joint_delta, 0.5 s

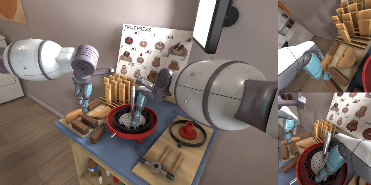R joints 88 27 -97 84 93 -33 14, 705 112 96, -29 29 -91, 72 69 -1, 85, tips 21 -13 152, 22 130 153, 8 54 93. L joints 58 50 -59 109 37 -115 110, 595 328 91, -20 -3 -98, -35 -93 10, 40, tips 22 -17 153, 22 -99 154, 9 -54 93. Torso joints 535. Base. Camera 273 -244 489, 70 54 -47, 63 -78 5

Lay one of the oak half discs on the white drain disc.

R518549503515505480442501t500500500i500500500m500500500 L704492236344744498699501t500500500i500500500m500500500 B500500500
